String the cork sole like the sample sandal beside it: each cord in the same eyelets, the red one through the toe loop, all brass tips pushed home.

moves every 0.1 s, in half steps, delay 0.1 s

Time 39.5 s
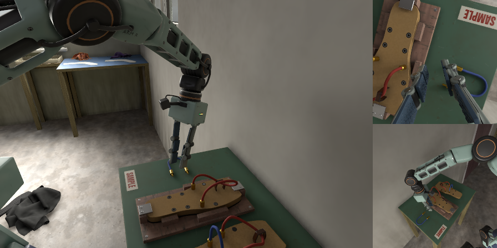C526 R495601391482596480429501570028e464498340

R493502508513576483500
R491502509509578481500
R489502513507578478500e466448496
R489504515502580476500
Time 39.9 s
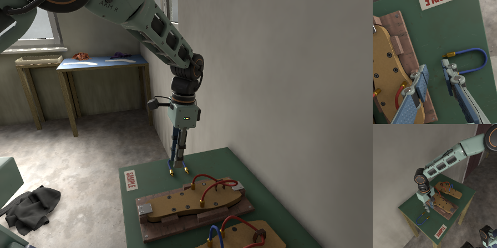C526 R493601393490599497479501598028e459487334

R489506515499580478500
R489508517497580478500
R489508519493580478500
R489510521489582481500
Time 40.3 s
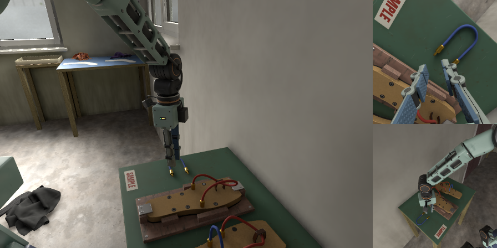C526 R491603396507600497539500592028e449478341

R489514521487582483500e469516578
R489524523485580487500
R492530525485578489500
R493530522488564493500
